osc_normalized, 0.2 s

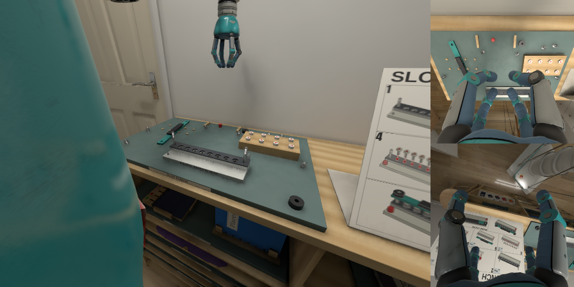R 383 -167 317, 0 0 -100, 0 100 0, 126, tips 0 -73 123, 72 0 123, 0 72 123, -72 0 123. L 492 527 277, 1 0 -100, 97 -25 1, 30, tips 0 23 123, 20 0 123, 0 -20 123, -20 0 123. Base. Head 55 28. Camera 129 75 267, 51 72 -47, 82 -57 0

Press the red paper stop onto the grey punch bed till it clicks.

[0.000, 0.000, 0.000, 0.000, 0.000, 0.000, -1.00, 0.000, 0.000, 0.000, 0.000, 0.000, 0.000, 0.000, 0.000, 0.000, 0.000, 0.000, 0.000, 0.000, 0.000, 0.000, 0.000, 0.000, 0.000, 0.65, 0.000, -0.013, -0.008, 0.000, 0.000, -0.004, 0.000, 0.000, -0.004, 0.000, 0.000, -0.004, 0.000, 0.000, 0.000, 0.000, 0.000]
